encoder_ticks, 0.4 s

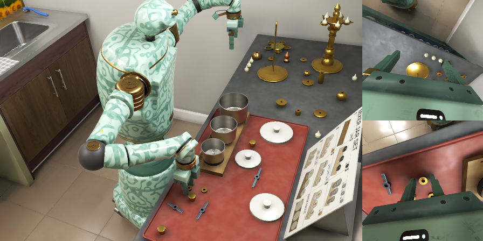R joints 93 95 -95 132 110 -95 77, 340 -408 17, -1 0 -100, 20 98 0, 36. L joints 108 83 -73 123 155 -138 95, 385 384 188, 0 0 -100, 0 100 0, 110. Torso joints 230. Base. Camera 628 -1250 1061, -25 73 -63, 96 25 -9
3110,3133,972,3544,3302,968,2924,36,3275,2991,1217,3452,3816,481,3130,110,230,0,0,2048

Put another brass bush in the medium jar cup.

3107,3132,968,3543,3293,977,2921,0,3275,2989,1217,3451,3817,480,3132,110,230,0,0,2048
